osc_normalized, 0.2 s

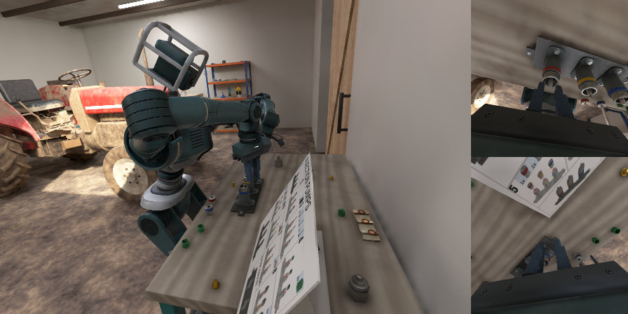R 362 -178 173, 1 1 -100, -57 -82 -2, 21. L 302 87 107, -43 -4 -90, 7 -100 1, 21. Base. Camera 499 -822 495, -26 90 -35, 96 25 -9

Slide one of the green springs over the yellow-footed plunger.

[0.000, 0.000, 0.000, 0.000, 0.000, 0.000, 0.61, 0.035, 0.056, 0.147, 0.000, -0.068, -0.003, 0.62, 0.000, 0.000, 0.000]
